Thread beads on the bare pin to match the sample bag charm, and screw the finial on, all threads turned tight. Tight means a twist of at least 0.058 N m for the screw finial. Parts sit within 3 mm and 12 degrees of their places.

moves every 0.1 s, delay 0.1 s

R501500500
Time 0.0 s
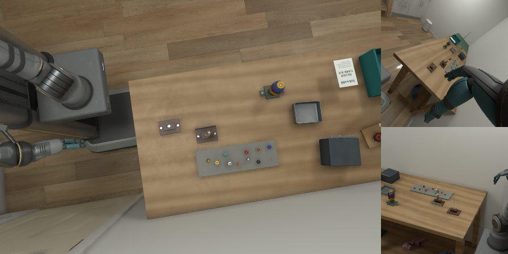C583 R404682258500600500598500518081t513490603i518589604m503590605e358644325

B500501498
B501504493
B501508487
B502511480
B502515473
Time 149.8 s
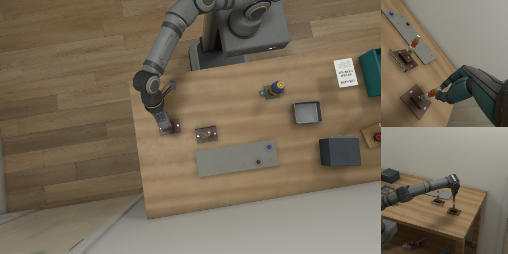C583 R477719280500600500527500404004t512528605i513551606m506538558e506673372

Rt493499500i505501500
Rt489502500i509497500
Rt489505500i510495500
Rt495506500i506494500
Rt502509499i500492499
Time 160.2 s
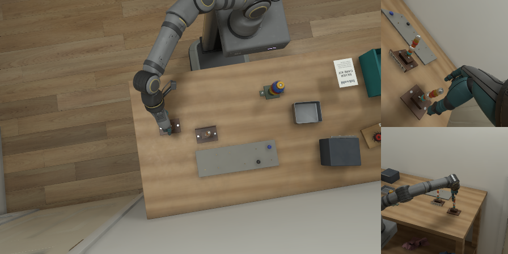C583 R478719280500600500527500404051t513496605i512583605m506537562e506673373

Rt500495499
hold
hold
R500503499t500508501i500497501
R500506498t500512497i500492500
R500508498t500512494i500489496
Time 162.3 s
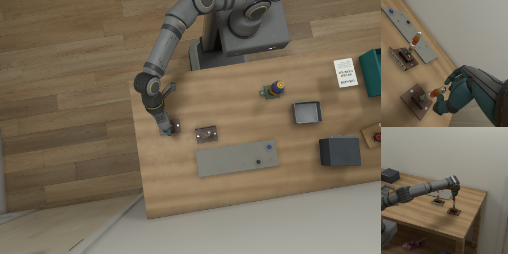C583 R477722280500600500527500404017t513519591i514560591m505536562e506674372

hold
Rt500504500
Rt500503500i500495500
Rt500503500i500495500
Ri500495500
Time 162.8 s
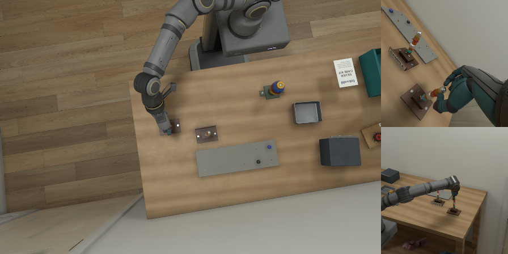C583 R477722280500600500527500404011t514522591i515555591m505536562e506674372

Rt500503500i500495500
Rt500503500i500495500
Rt500503500i500495500
Rt501502498i501497498
Rt501510495i502491494m500500498
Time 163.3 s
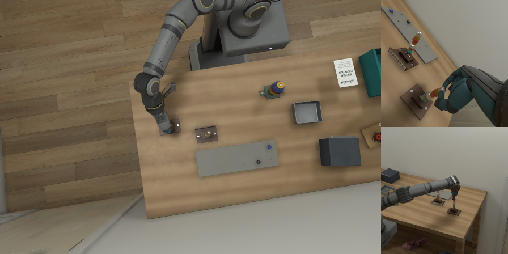C583 R477722280500600500527500404005t514525591i515549592m505536562e506674372

Rt502517491i504485489m500500497
R500500500500504500500t502518490i504484488
R500500500500511500500t502519489i504482487m500500497
R500500500500518500500m500500497
R500500500500521500500t503519489
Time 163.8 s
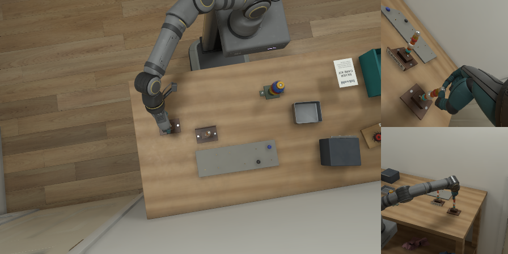C583 R477722280500600500522500403003t514526590i515548591m505536559e506673373

R500500500499522500500m500500497
R499500500499522500500e512483506
R500500500500522500500
R500500499501522500500m500500498
R501500499501521500500
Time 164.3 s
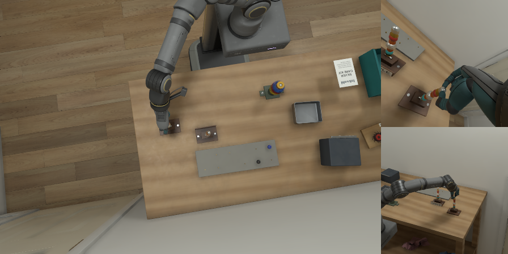C583 R477722280500600500489500401003t513527590i516548592m505536555e512664376

R500500500500521500500
R500500500500522500500m500501499
R500500500500522501500
R500500500500522501500
R500500500500522500500
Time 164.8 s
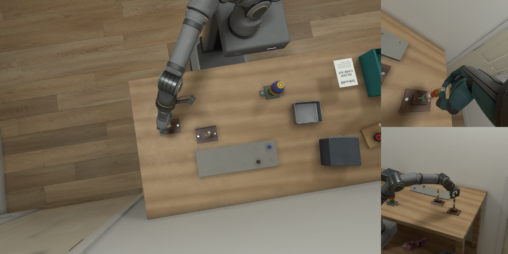C583 R477722280500600500457500410003t513527590i516548592m505537553e520657373

R500500500500522500500
R500500500500522500500
R500500500500522500500
R500500500500522500500
R499500500500522500500
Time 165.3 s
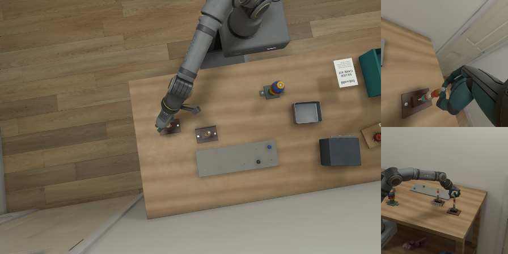C583 R477722280500600500429500429003t512527590i516548592m505537553e529654368

R499500500500522501500
R500500500500522501500t507519489
R500500500500522501500
R500500500500523500500
R500500500500522500500e502507487
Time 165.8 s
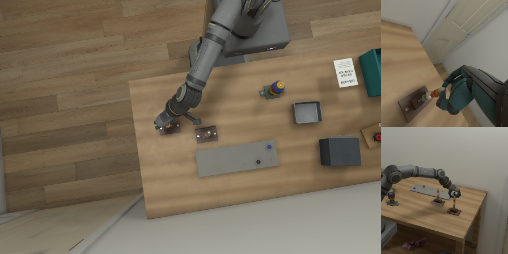C583 R477722281500600500410500457003t512527590i516548592m505537553e534655362

R500500500500522500500
R500500500500522500500
R501500500500522500500
R501500500500522500500
R501500500500522500500
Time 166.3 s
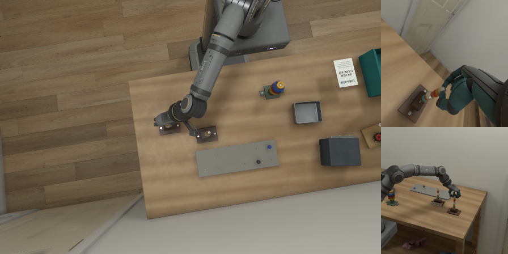C583 R477722281500600500401500490003t512527590i516548592m505537553e535658356

R500500500500522500500
R500500500500522500500
R500500500500522500500
R500500500500518500500
hold
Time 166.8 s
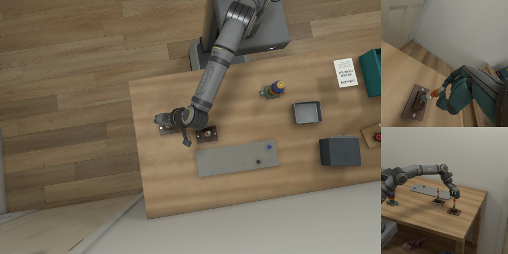C583 R477722281500600499403500524003t512527590i516548592m505537553e535665349

R500500500501504500500
hold
hold
Rt508519488i504482487
hold
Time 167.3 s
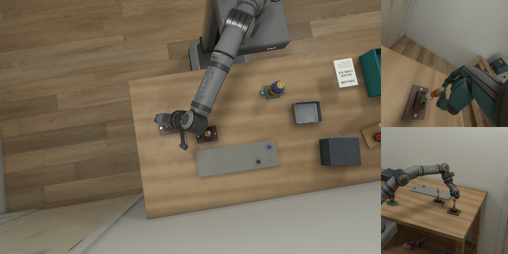C583 R477722281500600500405500532003t512527590i516548592m505537553e535668346

hold
hold
hold
Rt504511495i502490495
Rt499500500i500499500
Rt500499500i500501500
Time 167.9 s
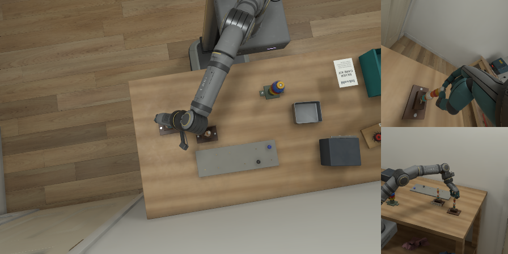C583 R477722281500600500405500532003t513527591i516548592m505537553e535668346

Rt500498500i499502500
Rt501497500i500502500
Rt501497500i500503500
Rt501494500i499507499m500499503
Rt501497500m500500505
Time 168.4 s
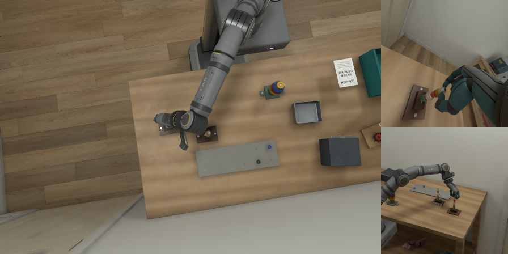C583 R477722281500600500405500532009t513523591i515551592m505537553e535668346

Rt501499500m500500505
Rm500500505
Rt501502500m500500504
Rm500500504
hold
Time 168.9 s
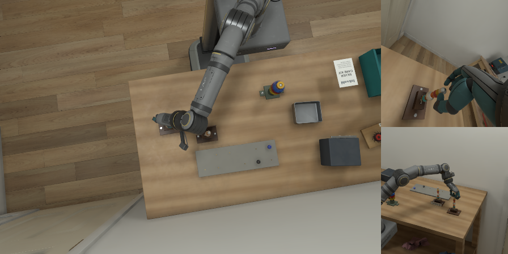C583 R477722281500600500405500532013t514521591i514557591m505537561e535668346

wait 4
R500492500
R500483500t500496500i500503500
R502471502t499491500i499509500
R505463506t498487501i498513501
R510459514t499489501
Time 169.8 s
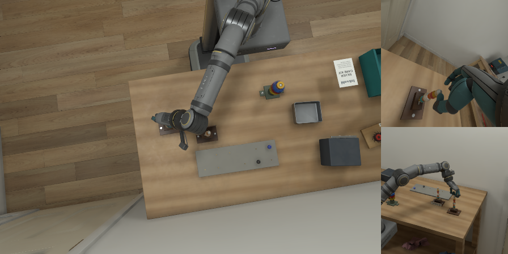C583 R477717281500600500405500532017t514519591i514560591m505537562e535668346

R516461522t499493501i499506501
R519466526
R519472525
R514479519
R509486512
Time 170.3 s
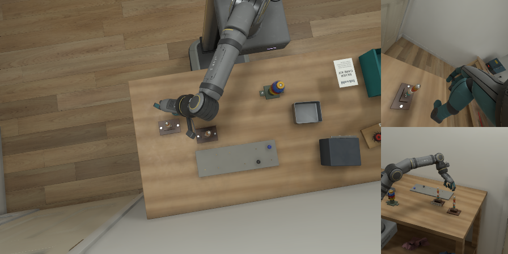C583 R483701290500600500405500532033t513508592i512570593m505537562e541656356

R504492506
hold
hold
hold
hold
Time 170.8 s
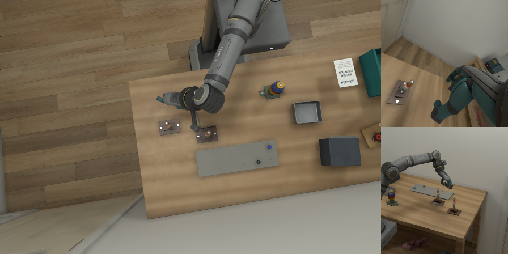C583 R486697293500600500405500532033t513508592i512570593m505537562e542653359

hold
hold
hold
hold
hold
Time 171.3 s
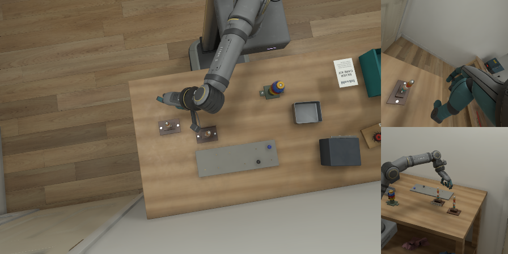C583 R486697293500600500405500532033t513508592i512570593m505537562e542653359

hold
hold
hold
hold
hold
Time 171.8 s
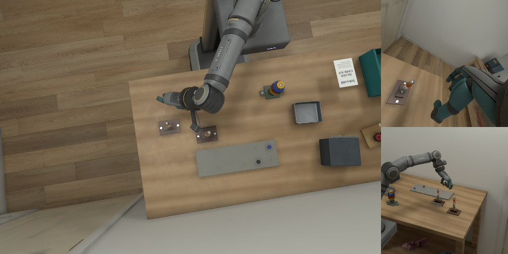C583 R486697293500600500405500532033t513508592i512570593m505537562e542653359

done
